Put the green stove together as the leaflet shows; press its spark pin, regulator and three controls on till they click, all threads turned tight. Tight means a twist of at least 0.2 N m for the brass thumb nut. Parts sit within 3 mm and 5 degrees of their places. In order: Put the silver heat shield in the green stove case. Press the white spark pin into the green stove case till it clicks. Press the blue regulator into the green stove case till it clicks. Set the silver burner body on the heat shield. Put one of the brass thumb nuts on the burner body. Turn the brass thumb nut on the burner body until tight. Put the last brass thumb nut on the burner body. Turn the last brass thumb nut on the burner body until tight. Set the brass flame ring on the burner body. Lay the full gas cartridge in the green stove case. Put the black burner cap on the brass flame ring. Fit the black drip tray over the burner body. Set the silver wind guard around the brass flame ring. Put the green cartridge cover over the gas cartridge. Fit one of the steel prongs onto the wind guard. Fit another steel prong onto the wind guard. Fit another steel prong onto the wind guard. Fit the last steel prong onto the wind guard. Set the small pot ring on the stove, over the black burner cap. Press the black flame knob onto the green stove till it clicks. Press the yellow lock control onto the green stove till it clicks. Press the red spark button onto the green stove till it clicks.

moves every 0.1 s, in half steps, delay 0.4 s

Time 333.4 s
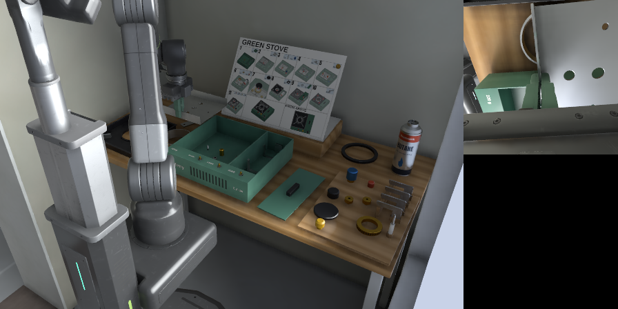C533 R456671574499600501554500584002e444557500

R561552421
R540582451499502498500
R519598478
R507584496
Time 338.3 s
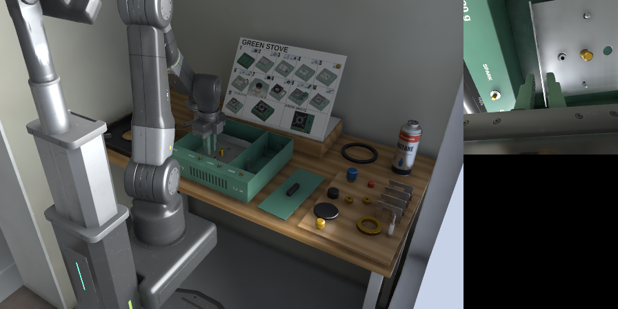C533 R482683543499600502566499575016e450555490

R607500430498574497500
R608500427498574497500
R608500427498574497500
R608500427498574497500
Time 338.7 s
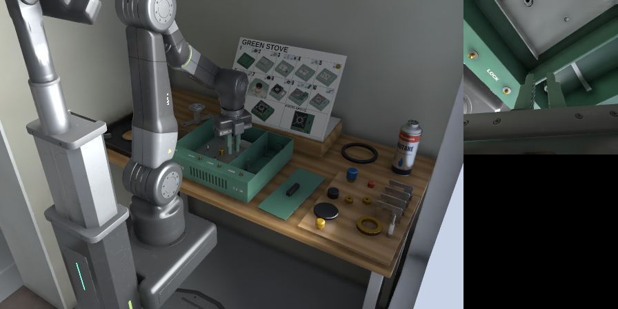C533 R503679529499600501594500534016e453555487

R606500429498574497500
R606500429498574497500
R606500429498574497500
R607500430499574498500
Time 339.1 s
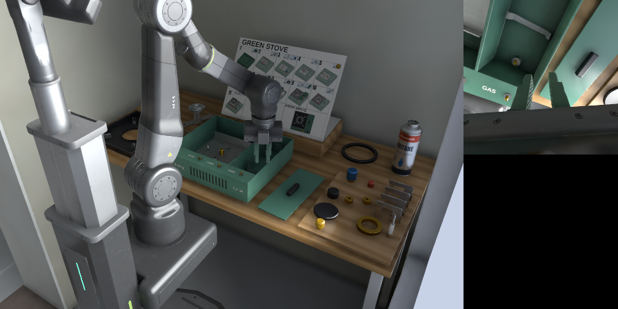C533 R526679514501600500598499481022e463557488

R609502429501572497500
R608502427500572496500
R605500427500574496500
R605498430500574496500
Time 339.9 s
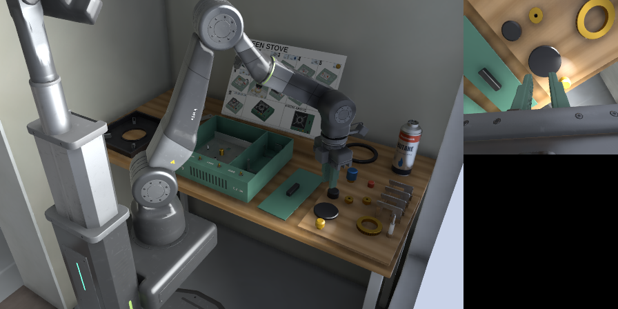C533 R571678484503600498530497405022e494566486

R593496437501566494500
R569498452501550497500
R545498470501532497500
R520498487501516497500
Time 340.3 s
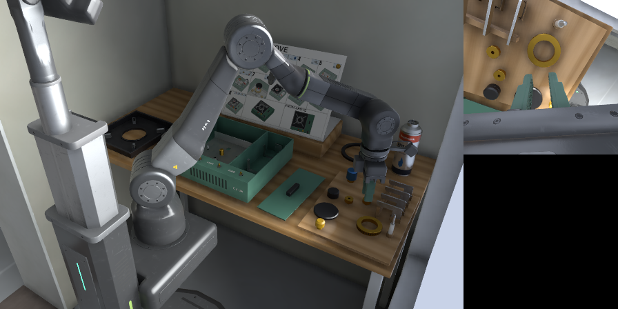C533 R594678469504600497477498403022e510576481

hold
hold
hold
hold
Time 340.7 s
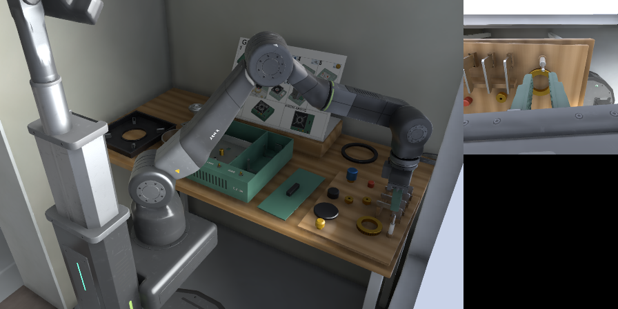C533 R605678462505600497452500413022e518583477

hold
R497496502
hold
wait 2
R499514494
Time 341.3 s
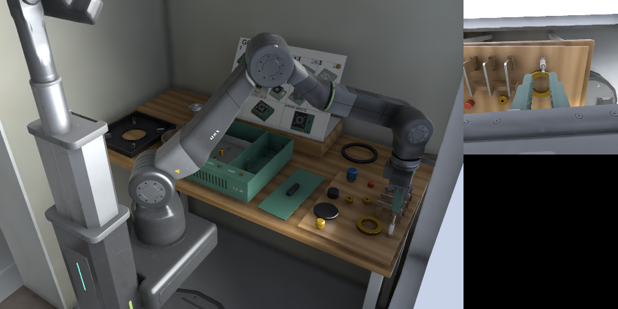C533 R605678462505600497452500413022e518582477

R498530489
R499544491
R498548497
R498544501
R498536501
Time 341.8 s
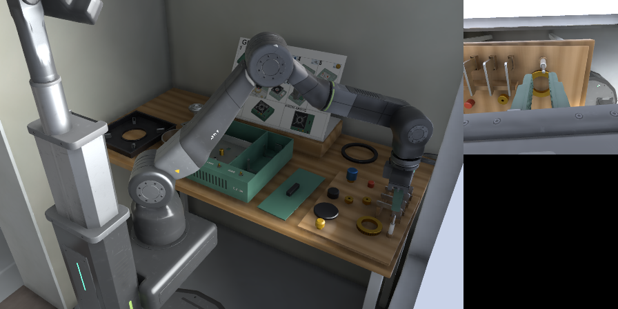C533 R605680462505600497452500412022e519583477

R497522499
R497506499
hold
R498498501500500500478
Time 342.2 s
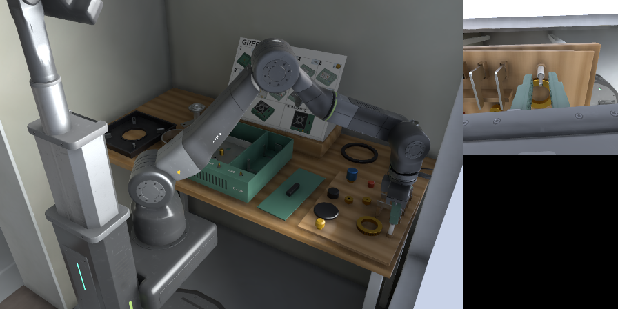C533 R605690461505600497452500412022e522587477

hold
hold
hold
hold
R497498499
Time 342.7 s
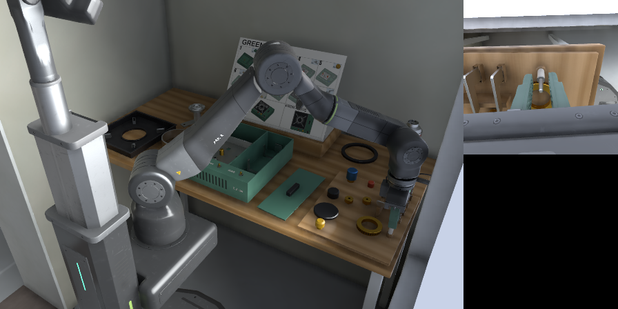C533 R605692461505600497452500412022e523587477

hold
hold
hold
R497478502
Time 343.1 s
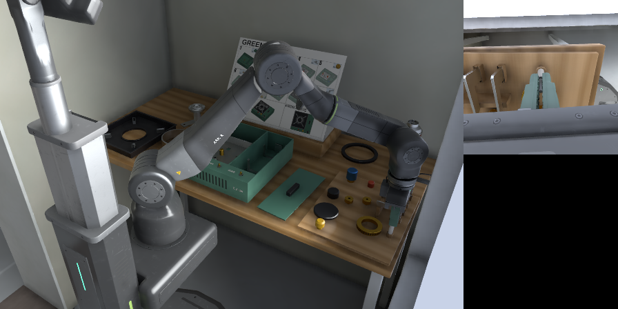C533 R605692461505600497452500412005e523587477

R490456506500498500500
R467434523499494498500
R441426544500490500500
R416436565500486500500
R402458573501484502500
R395474578501484502500
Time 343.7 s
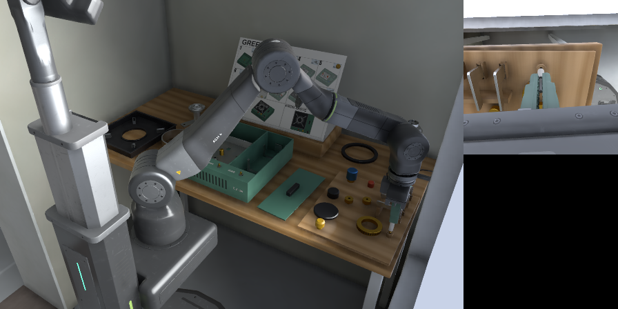C533 R604686462505600497453500412005e518582478

R394482579501484502500
R393486581500482500500
R395488580500482500500
R395488580501484502500
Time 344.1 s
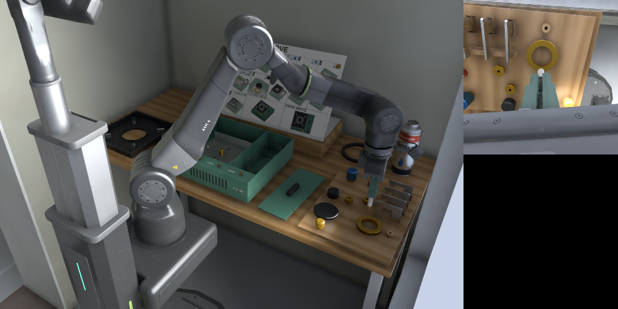C533 R588675474506600497461500408005e504572482

R394488579501484502500
R393488581501482502500
R393488581501482502500
R395488580501482502500
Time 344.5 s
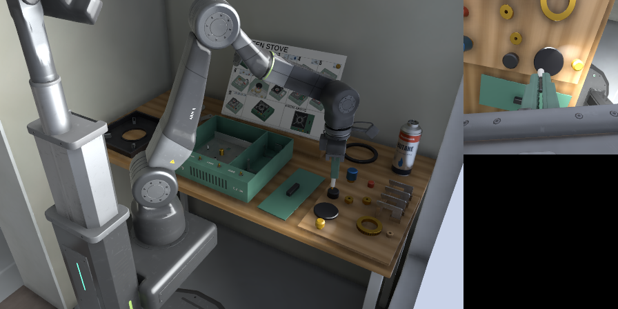C533 R563672493506600498474499403005e481561487

R395488580500484500500
R395488580500484500500
R394488583501482502500
R394488583501482502500
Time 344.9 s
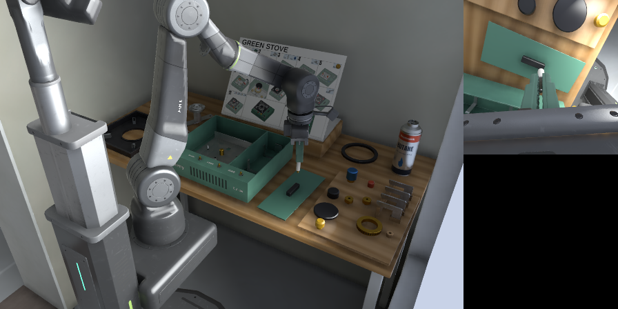C533 R541670510506600499487499401005e464557487

R396488582501484502500
R396490582501484502500
R396498582501482502500
R397516581501482502500
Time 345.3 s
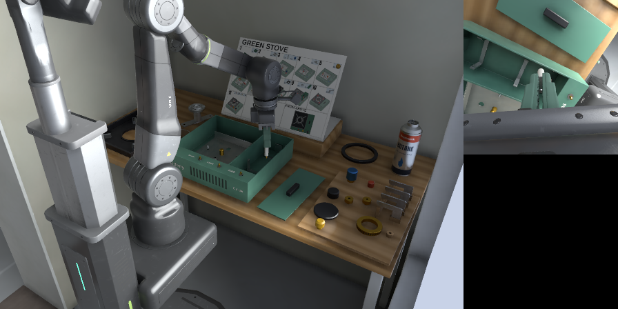C533 R519667527506600499499499400005e452555484

R404540577501484502500
R427572560501488502500
R450592541501492502500
R475584520
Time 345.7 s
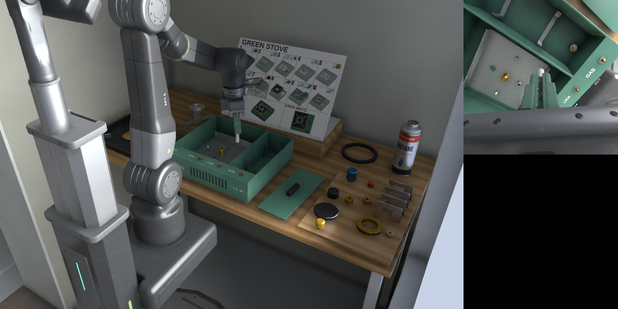C533 R496666544507600499512499401005e448555484

R493560507
R501530502
hold
hold
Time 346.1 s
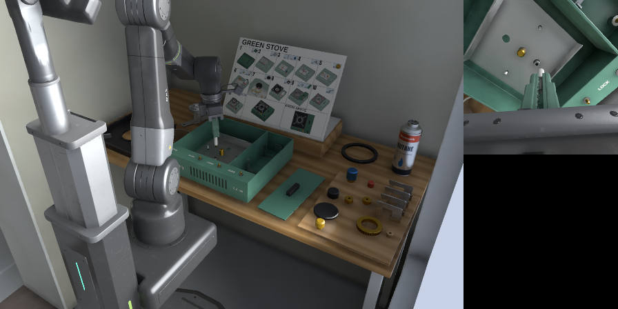C533 R482682555506600500520498402005e450557499

hold
hold
hold
R502500499
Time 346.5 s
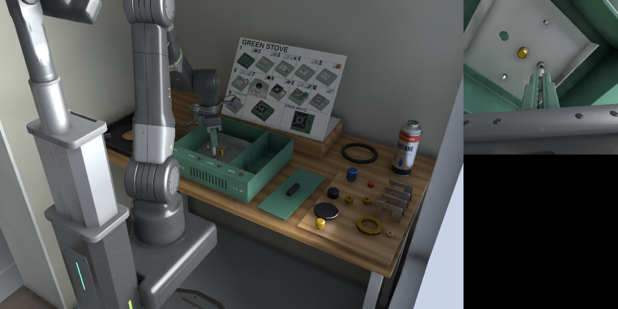C533 R482687555506600500520499402005e451558503

R503500498
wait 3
R499502498
R500506500
R500508500
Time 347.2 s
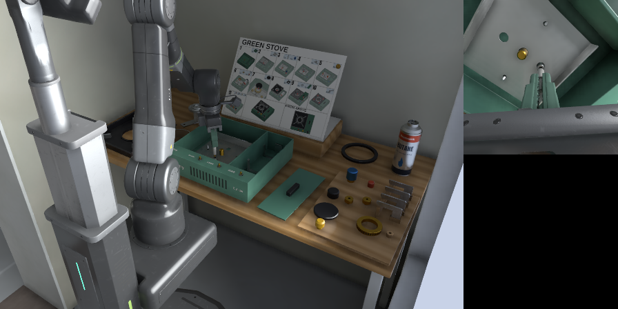C533 R483687555506600500520499402005e451558503

R502508499
R501508497
R500510500
R500512500
R499512498
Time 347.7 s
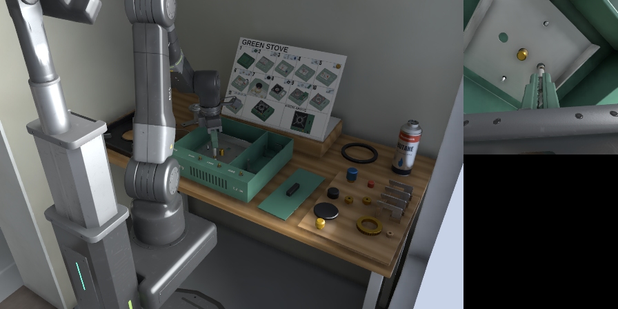C533 R483689555506600500520499402005e451559504

R499512498
R499510498501500502500
hold
hold
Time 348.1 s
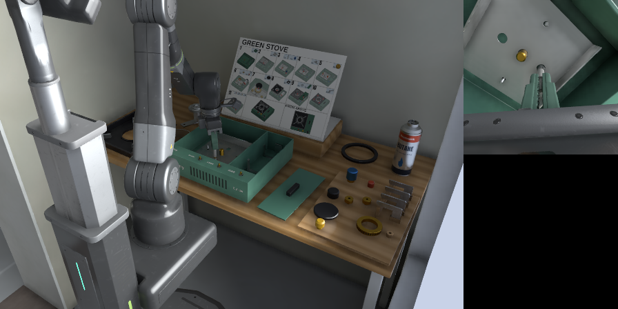C533 R483690555506600500520499402005e452559505

R499510498500500500500
hold
hold
R500512500
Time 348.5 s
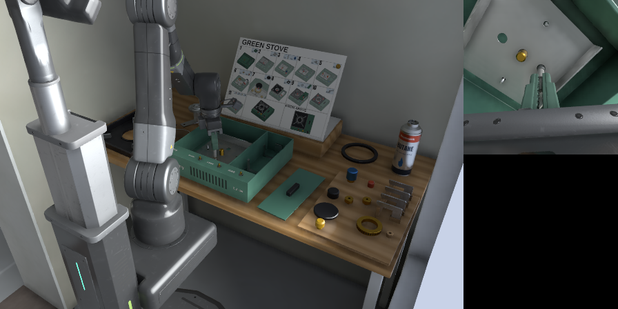C533 R483690555506600501520500402005e452559505

R500516500
R499518498
R499518498
R499516498
R499518498
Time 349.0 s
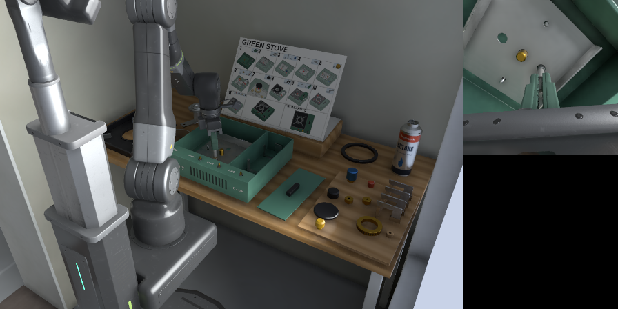C533 R483690555506600501520500402005e452559506

hold
hold
R499514498
R499510498
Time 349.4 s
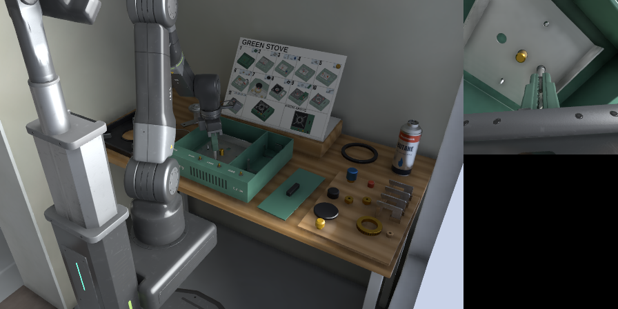C533 R483691555506600501520500402005e452559507

R499504498
R499500498498500501514
hold
R499500498500500500500
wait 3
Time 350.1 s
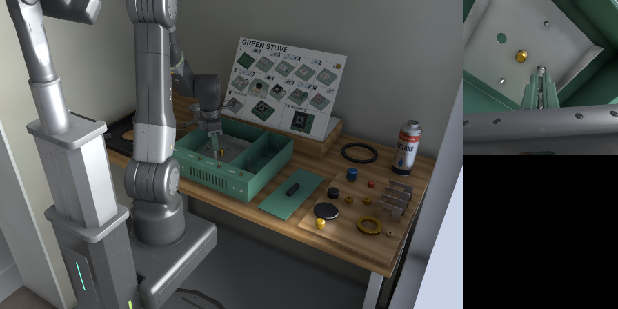C533 R483691555506600501520500402005e452559506

hold
hold
R500480500
R502458499
R510424496
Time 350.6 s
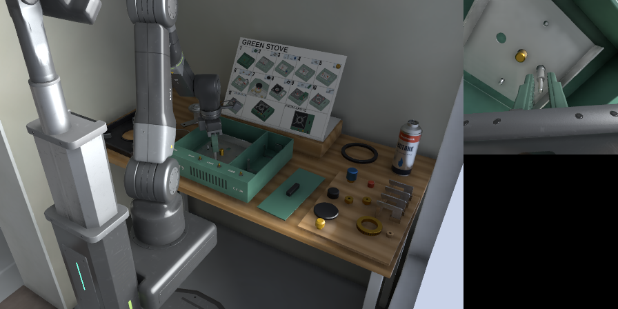C533 R483691555506600501520500402019e452559506

R524408492500498500500
R562434482501496502500
R600476470499494503534
R621502467497494502500
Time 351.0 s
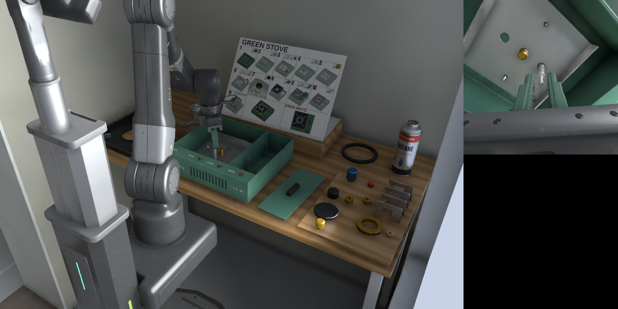C533 R483683555506600501520500402019e450557498

R625510466498492501500
R625512466500492500500
R624512465500492500500
R624512465498492501500
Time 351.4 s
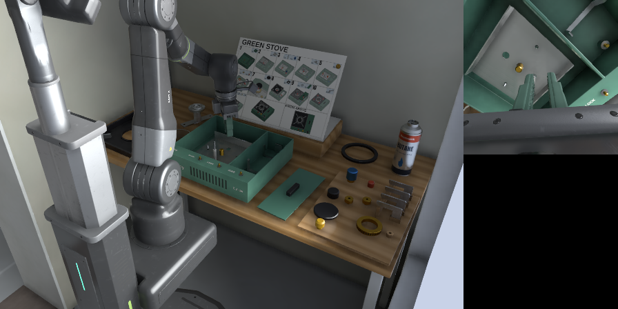C533 R501674550504600501524500403019e454556494

R625512466498494501500
R625514466497494499500
R624514465499492498500
R624512465500492500500
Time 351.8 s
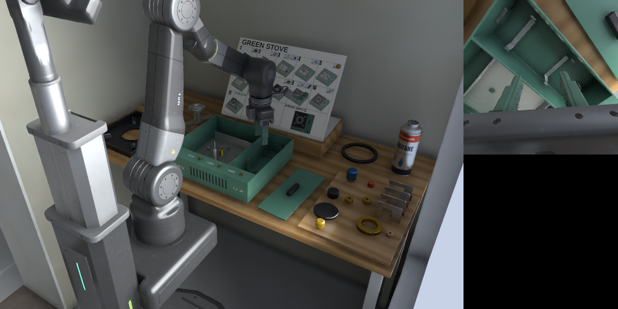C533 R528676543502600501529500404053e467560500

R624510465500492500500
R622512466498492501500
R621512467498494501500
R618512466500494500500
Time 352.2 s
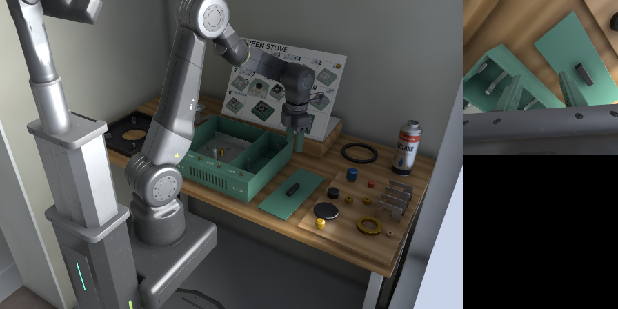C533 R554679536502600501534500406053e484566505

R610508469500494500500
R584506476500494500500
R553504486
R522500493
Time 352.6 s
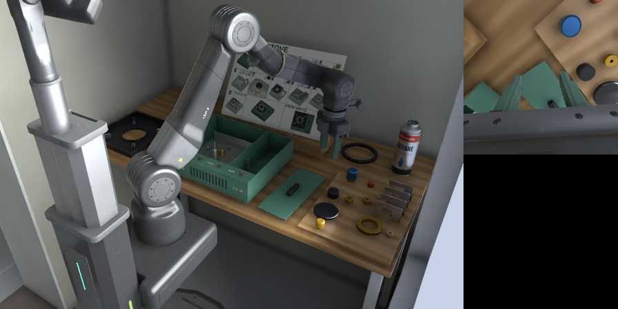C533 R580681529500600500539500408053e503577506

R505498497
hold
hold
hold
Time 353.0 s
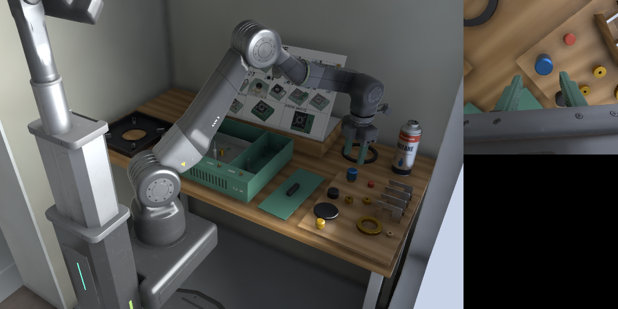C533 R594683525499600500542500409053e512584506

hold
R496498500
R494496501
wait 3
R497518495
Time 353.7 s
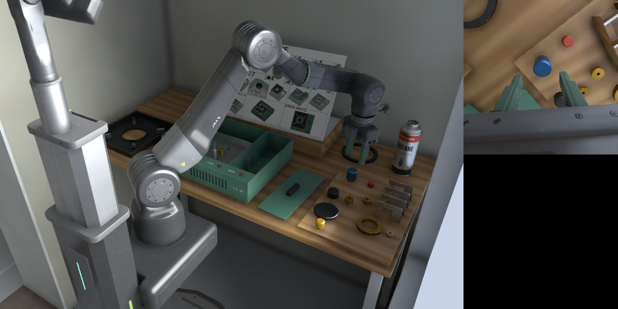C533 R593683525500600500542500409053e512583506

R497540492
R499554494
R498554497
R499550498
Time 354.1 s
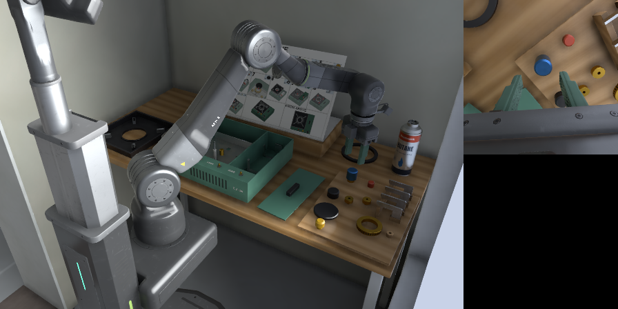C533 R593684525500600500542500409053e512584506

R499542498
R497524499
hold
hold
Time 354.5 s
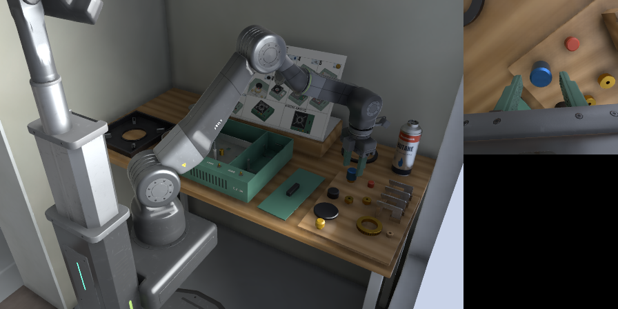C533 R593695524500600500542500409053e516588507

R497498499499500498460
R497498499499500498460
R497498499500500500460
R498498501500500500460
hold
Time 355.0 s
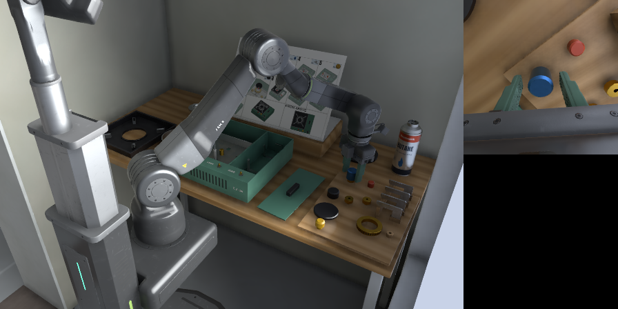C533 R593699524500600500542500409053e517589508

R497498499
hold
R499498498
hold
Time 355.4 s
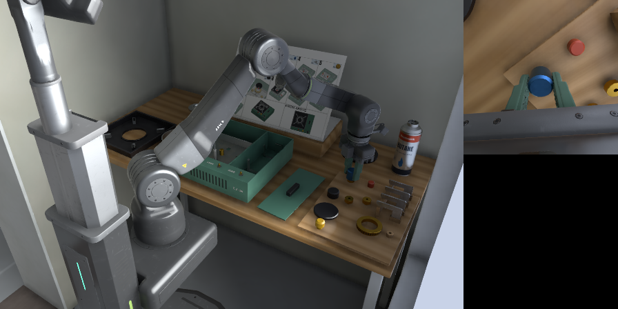C533 R593699524500600500542500409032e517589508

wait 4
R490480499502498499500
R478462499502496499500
R444444497500490500500
R410440495498484501500
